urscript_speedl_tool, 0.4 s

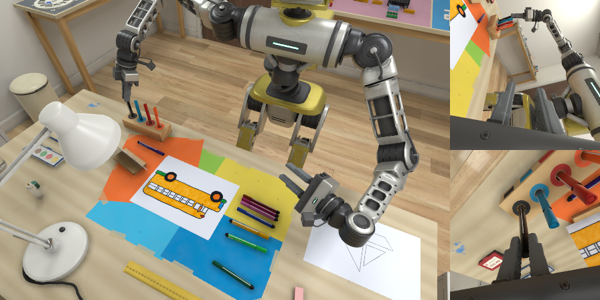R -378 636 821, -25 95 -18, 55 -1 -84, 12. L 164 583 427, -60 6 80, 37 -86 34, 28. Base. Camera 777, 0 75 66, 100 1 0

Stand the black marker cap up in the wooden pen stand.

speedl(in_tool([0.013, 0.000, 0.041, 0.00, 0.00, 0.00]), a=5) # right
rq_move(255) # right
speedl(in_tool([0.000, 0.000, 0.000, 0.00, 0.00, 0.00]), a=5) # left
rq_move(190) # left
set_base([0.000, 0.000, 0.000])
